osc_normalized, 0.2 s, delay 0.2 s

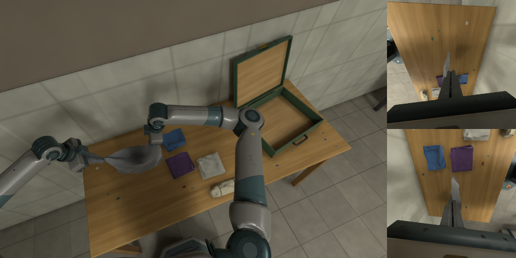R 617 -74 331, 18 27 -95, -98 17 -13, 2. L 620 162 332, 16 -31 -94, 98 15 12, 2. Base. Camera 102 -125 1168, 52 -16 -84, -36 -93 -4

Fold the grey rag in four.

[-0.158, 0.030, -0.026, 0.010, 0.055, 0.007, 0.96, -0.160, 0.039, -0.026, -0.003, 0.054, 0.001, 0.95, 0.000, 0.000, 0.000]
